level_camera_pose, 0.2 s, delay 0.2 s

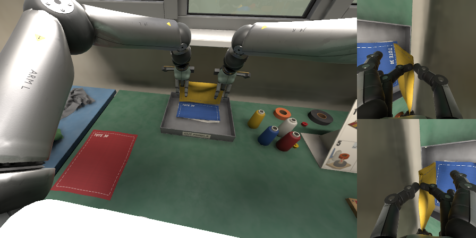R 227 394 598, 10 83 55, -13 56 -82, 0, tips 0 -2 144, 23 77 145, 0 14 144, -23 78 145. L 28 395 633, 8 83 55, 13 -56 82, 0, tips 0 1 144, 23 -78 145, 0 -15 144, -23 -83 143. Base. Camera 1373, 0 75 66, 100 0 0
R557598400510583555487556418000t500500500i500500500m500500500r500500500 L507599408508583555513444582000t500500500i500500500m500500500r500500500 B500500500

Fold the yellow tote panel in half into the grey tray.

R557599402510582556487557419000t500519488i500501500m500472486 L508600411508582556513443581000t500480488i500499500m500527487r500495496
